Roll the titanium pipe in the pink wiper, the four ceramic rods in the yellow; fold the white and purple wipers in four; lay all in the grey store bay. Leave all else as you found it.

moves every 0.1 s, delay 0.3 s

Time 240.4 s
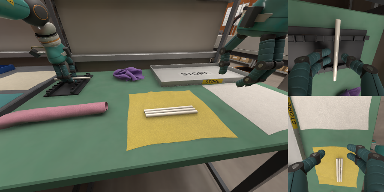C532 R559524314498600509515509402050t500466645i512533647m488534647e619444268 L418543359495595531487469594023t500520645i512480646m488481647e408473270 E491531

Lt500495500m500506500
Lt500495500i500505500m500506500
Lt500495500i500505500m500506500
Lt500495500m500506500
Lt500500499i500505500m500501499
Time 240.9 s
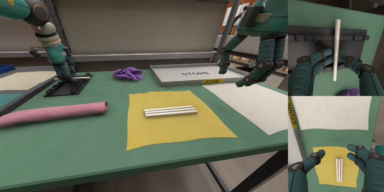C532 R559524314498600509515509402050t500466645i512533647m488534647e619444268 L418543359495595531487469594014t500516645i512484646m488486647e408473270 E491531

Lt500499500i500501500m500503499
Lt500495498i500502499m500506498
Lt500490497i500504498m500508497
Lt500488495i500506497m500510496
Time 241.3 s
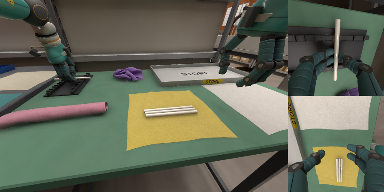C532 R559524314498600509515509402050t500466645i512533647m488534647e619444268 L418543359495595531487469594007t500513646i512488647m488489648e408473270 E491531

Li500507497
hold
Lt500490496
Lm500510496
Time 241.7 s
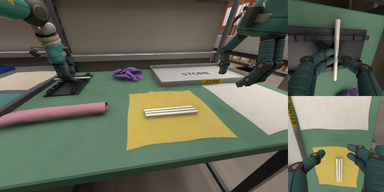C532 R559524314498600509515509402050t500466645i512533647m488534647e619444268 L418543359495595531487469594006t500512646i512489646m488489647e408473270 E491531

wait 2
L501491499
L503481497
L512476494
L522479490
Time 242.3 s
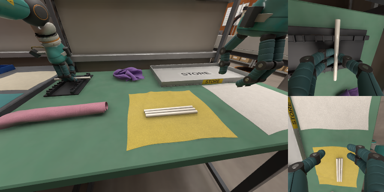C532 R559524314498600509515509402050t500466645i512533647m488534647e619444268 L418543360495595531487469594005t500512645i512489646m488490647e408473270 E491531

L530484488
L533490487e501486500
L535495484
L534499481
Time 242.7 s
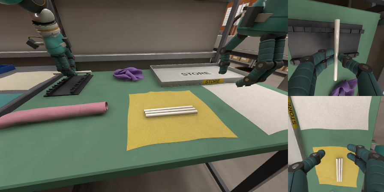C532 R559524314498600509515509402050t500466645i512533647m488534647e619444268 L423535357495595531487469594005t500512645i512489646m488490647e405467269 E491531

L532501478
L531500476
L530499475
L529500474
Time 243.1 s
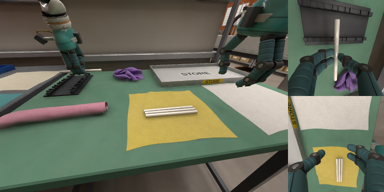C532 R559524314498600509515509402050t500466645i512533647m488534647e619444268 L438532350495595531487469594005t500512645i512489646m488490647e405463269 E491531

L528501473
L528501473
L527500473
L528500473
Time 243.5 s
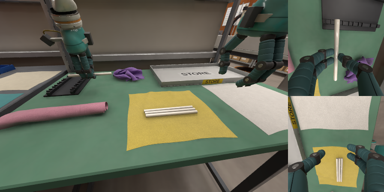C532 R559524314498600509515509402050t500466645i512533647m488534647e619444268 L451532339495595531487469594005t500512645i512489646m488490647e405460269 E491531

L528501473499501501500
L528501472
L528501473
L529501474e516497506
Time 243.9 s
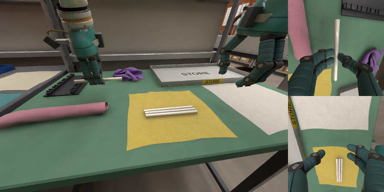C532 R559524314498600509515509402050t500466645i512533647m488534647e619444268 L464532327496595531487469594005t500512645i512489646m488490647e407459270 E491531

L530501474e519497507
L531501475e521499508
L532503477e524502509
L533501480
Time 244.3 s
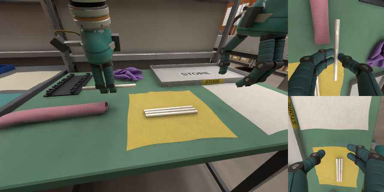C532 R559524314498600509515509402050t500466645i512533647m488534647e619444268 L476533315495595530488469594005t500512645i512489646m488490647e413458272 E491531

L535501483
L536503486
L537505491
L538508495
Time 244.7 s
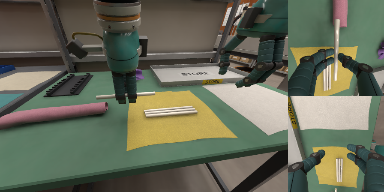C532 R559524314498600509515509402050t500466645i512533647m488534647e619444268 L490534305495595530488469594005t500512645i512489646m488490647e423458276 E491531

L536513497
L533516499
L526514500
L518510500
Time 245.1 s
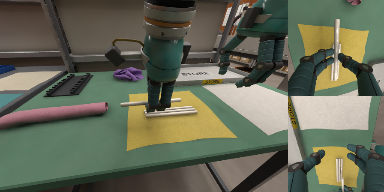C532 R559524314498600509515509402050t500466645i512533647m488534647e619444268 L506536301495595530488470594005t500512645i512489646m488490647e438462279 E491531

L509505500
hold
hold
hold
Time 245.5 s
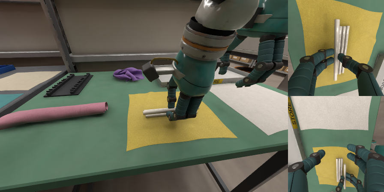C532 R559524314498600509515509402050t500466645i512533647m488534647e619444268 L518542301495595530488470594005t500512645i512489646m488490647e450466279 E491531

L500501500
L500502501
L501503501
L501504500
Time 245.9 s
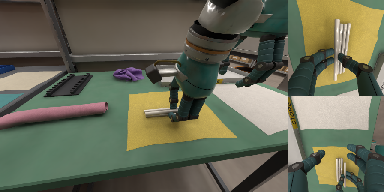C532 R559524314498600509515509402050t500466645i512533647m488534647e619444268 L519542301496595530488469594005t500512645i512489646m488490647e451467279 E491531

L502505500
L502505500
L501504500
L501503500
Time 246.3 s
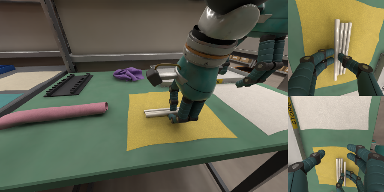C532 R559524314498600509515509402050t500466645i512533647m488534647e619444268 L519544301496595530488470594005t500512645i512489646m488490647e451468279 E491531

L501502500
hold
hold
hold
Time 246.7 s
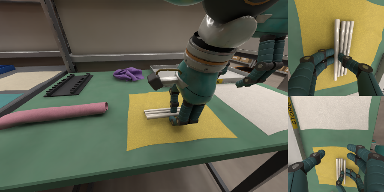C532 R559524314498600509515509402050t500466645i512533647m488534647e619444268 L520546302496595530488469594005t500512645i512489646m488490647e452469279 E491531

Lt500495498i500504498m500505498
Lt500499500i500501500m500501500
Lt500502500i500499500m500498500
Lt500503500i500497500m500497500
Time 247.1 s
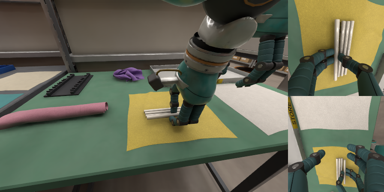C532 R559524314498600509515509402050t500466645i512533647m488534647e619444268 L520546302496595530488469594005t500512645i512489646m488490647e452469279 E491531

Lt500504500i500496500m500496500
Lt500507500i500492500m500492500
Li500494500m500493499
hold
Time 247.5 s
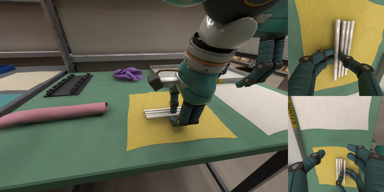C532 R559524314498600509515509402050t500466645i512533647m488534647e619444268 L520546302496595530488469594010t500514646i512487646m488487648e452469279 E491531

hold
Lm500499500
hold
hold
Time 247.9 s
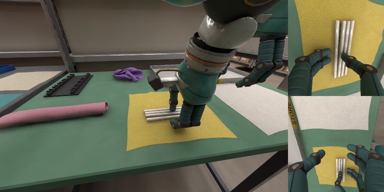C532 R559524314498600509515509402050t500466645i512533647m488534647e619444268 L520546302496595530488470594023t500521646i512481646m488480647e452469279 E491531

Rt500498501i500502500m500501500
Rt500488503i500512502m500511502
Rt500473504i500525503m500525503
Rt500468501i500535500m500535500
Rt500472497i500526498m500526498
Rt500483496i500518496m500518496
Rt500490497i500509498
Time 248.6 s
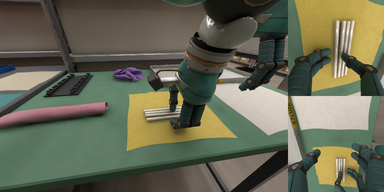C532 R559524314498600509515509402085t500448650i512550650m488550650e619444268 L520546302496595530488469594023t500521646i512480647m488480647e452469279 E491531

Ri500505499m500505499
Rt500498500
R499500499500502500500t500509500i500490500m500491500 L500495500t500502500i500498500m500498500
R498500496500506500500t500513500i500488500m500488500 L500484500
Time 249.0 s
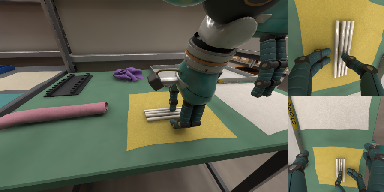C532 R559524314498600509515509402126t500425646i512574647m488573647e619444268 L520546302496595530488469594023t500521646i512480647m488480647e452469279 E491531

R496500493499510501500i500489500m500489500 L499480500500503501500i500498500
R495501491499513501500t500509499i500490499m500490499 L498484499499509502500
R495502490499515501500t500507500i500489500m500489500 L497490498497514503500
R495503490499516501500t500506500i500489500m500489500 L496494497497516503500
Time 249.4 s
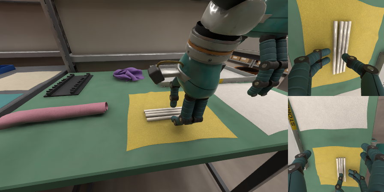C532 R558524313499600509509509401112t500435646i512564647m488564647e619444268 L520541302496595530488469594026t500522646i512479647m488479647e452467279 E491531

R495503490499516501500t500506500i500488500m500488500 L494496496497516503500
R494504490499516501500t500507500i500488500m500488500 L492497494497516503500e491492500
R494504490499516501500t500507500i500488500m500488500 L491498493497516503500
R495504490498516501500t500508500i500488500m500488500 L489498492497517504500
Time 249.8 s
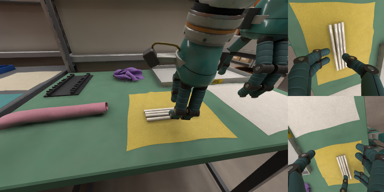C532 R556525308499600508486507401092t500443646i512552647m488552647e619444269 L518537300498596528509473596027t500523646i512478647m488478647e449464279 E491531

R495505491498516501500t500508500i500488500m500488500 L488498492496517504500
R495505491499516501500t500509500i500488500m500488500 L488498491496516503500
R495505491499516500500t500509500i500488500m500488500e497498503 L488499490497516503500
R495505491499516501500t500510500i500493500m500490500e496498503 L488499490497516503500
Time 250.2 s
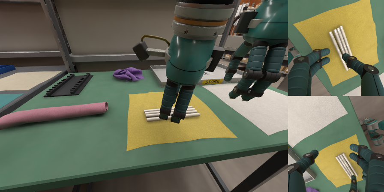C532 R553527304499600506463505407069t500451646i512537647m488538647e618444269 L514536297499597524535478591027t500523646i512478647m488478647e445461279 E491531

R495506491499516501500t500512500i500495500m500495500 L488499491497516503500
R495506491499516501500t500512500i500496500m500496500 L489499491497516503500
R495506492499516501500t500512500 L490499491497517504500
R495506492499516500500t500507498i500493498m500493498 L490500491496517504500
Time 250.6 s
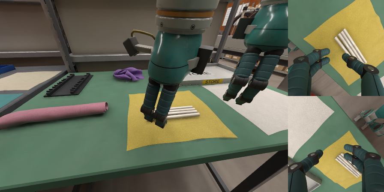C532 R551529300499600505441503419046t500463646i512526647m488525647e617444271 L509536293499598519557484581027t500523646i512478647m488478647e439459279 E491531

R496507492499516500500t500504500i500499500m500499500 L491500493496516503500
R496508492499516501500t500502500 L492501494496516502500
R495509492499516501500 L494502494496516501500
R495510492499516500500t500501500 L494504494496516501500
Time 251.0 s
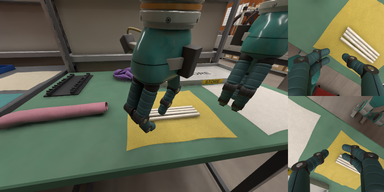C532 R549532296500600503423502436028t500475645i512520646m488520646e615445272 L504535289498599515576492564027t500523646i512478647m488478647e435458278 E491531

R496511492499516500500m500501500 L494506495496516501500
R496511493499516500500e496503505 L494508495495516500500
R496512493499516500500e494503506 L495510495495516500500
R496513492499516500500 L495511495495517500500
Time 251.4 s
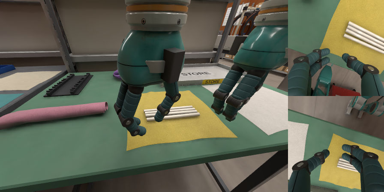C532 R547536293500600502410501456028t500476646i512522647m488521647e614447274 L501537286499600509590497544027t500523646i512478647m488478647e431459278 E491531

R497512493499514500500 L496511496496515500500
R498508495499510501500 L497508498497510500500
R498504498500506501500 L498505498498506501500
R499502499500503500500
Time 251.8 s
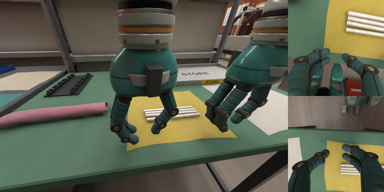C532 R545542289500600500402500482028t500476646i512522647m488522647e611450277 L499542283500600502598499518027t500523646i512478647m488478647e428463278 E491531

L500500500500501500500
hold
hold
hold
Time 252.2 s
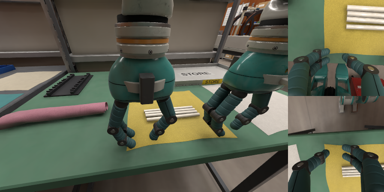C532 R545543289500600500401500487028t500476646i512522647m488522647e611451278 L498543283499600500599501513027t500523646i512478647m488478647e428464278 E491531

R501501501 L500501500
R501503502 L500503501
R500505502 L499505502
R500505502 L499506502e501500500
R500505502 L499506502
R501506502 L499505503
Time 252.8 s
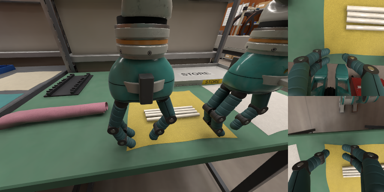C532 R545544289500600500401500487028t500476646i512522647m488522647e611452278 L498543283500600500599500513027t500523646i512478647m488478647e428464278 E491531

R501505502 L498505502
R500503501 L499503501
hold
hold
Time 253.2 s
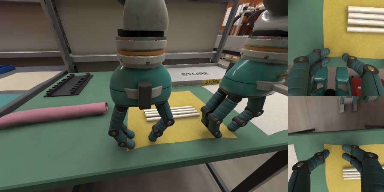C532 R545546290500600500401500487028t500476646i512522647m488522647e611453279 L498546284500600500599500513027t500523646i512478647m488478647e428465278 E491531

R500500500
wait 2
R500501500 L500501500
R500502500 L500502500
R500502500 L500503501
hold
